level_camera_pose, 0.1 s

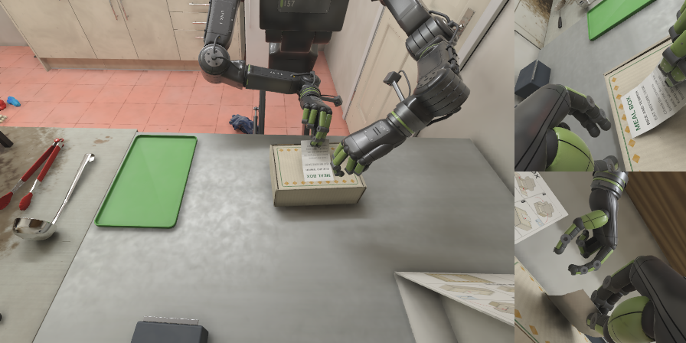R 158 462 481, -21 56 -80, 21 -78 -59, 0, tips 16 42 124, 23 53 125, 8 50 125, -10 43 56, -22 42 51. L 219 443 375, -1 100 -1, 97 1 22, 29, tips 15 -25 124, 24 -69 126, 6 -69 125, -10 -40 66, -22 -39 59. Base. Camera 588, 0 77 63, 100 -1 0
R539615370479556420521422441000t500500500i500500500m500500500r500500500l500500500 L555611344499600499597501522029t500500500i500500500m500500500r500500500l500500500 B500500500

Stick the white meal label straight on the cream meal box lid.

Rt499520492i498491496m497491495l501499501 Li500500499
